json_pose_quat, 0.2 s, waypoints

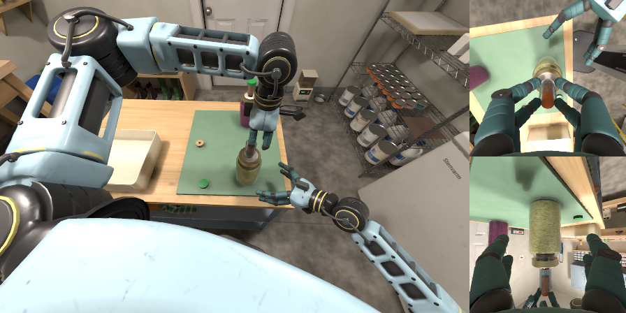R 363 -21 937, 30 84 -45, -94 34 0, 112, tips 19 -66 131, 19 66 131, -19 66 131, -19 -66 131. L 410 59 1069, -1 1 -100, -98 -18 0, 19, tips 19 17 131, 19 -17 131, -19 -18 131, -19 18 131. Base. Head 21 57. Camera 118 24 1429, 50 19 -84, 35 -94 0
{"right": {"position": [0.363, -0.021, 0.937], "rotation": [0.429, -0.491, 0.696, 0.301], "gripper": 0.112, "thumb": [0.019, -0.066, 0.131], "index": [0.019, 0.066, 0.131], "middle": [-0.019, 0.066, 0.131], "ring": [-0.019, -0.066, 0.131]}, "left": {"position": [0.410, 0.059, 1.069], "rotation": [0.001, -0.768, 0.641, 0.004], "gripper": 0.019, "thumb": [0.019, 0.017, 0.131], "index": [0.019, -0.017, 0.131], "middle": [-0.019, -0.018, 0.131], "ring": [-0.019, 0.018, 0.131]}, "base": [0.000, 0.000, 0.000], "head": [0.359, 1.001]}

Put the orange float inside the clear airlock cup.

{"right": {"index": [0.019, 0.067, 0.131], "middle": [-0.019, 0.067, 0.131], "ring": [-0.019, -0.065, 0.131]}, "left": {"gripper": 0.030, "thumb": [0.019, 0.023, 0.131], "index": [0.019, -0.023, 0.131], "middle": [-0.019, -0.023, 0.130], "ring": [-0.019, 0.023, 0.130]}}
